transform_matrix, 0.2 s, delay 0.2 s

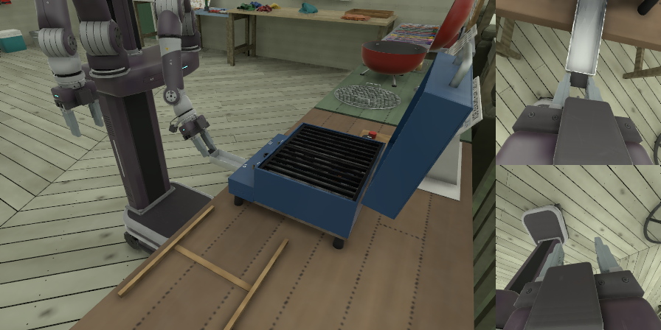R 199 -398 216, 0 1 -100, 0 -100 -1, 60. L 387 -104 44, 58 0 -81, 0 -100 0, 31. Base. Camera 976 -799 594, -43 71 -56, 85 52 0
right matrix: 1.000 -0.003 -0.002 0.199 -0.003 -1.000 0.009 -0.398 -0.002 -0.009 -1.000 0.216; gripper: 0.060
left matrix: 0.812 -0.004 0.583 0.387 -0.005 -1.000 0.001 -0.104 0.583 -0.004 -0.812 0.044; gripper: 0.031
base: 0.000 0.000 0.000

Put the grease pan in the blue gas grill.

right matrix: 1.000 -0.002 -0.002 0.199 -0.002 -1.000 0.009 -0.398 -0.002 -0.009 -1.000 0.216
left matrix: 0.811 -0.006 0.586 0.454 -0.006 -1.000 -0.001 -0.110 0.586 -0.003 -0.811 0.040; gripper: 0.021
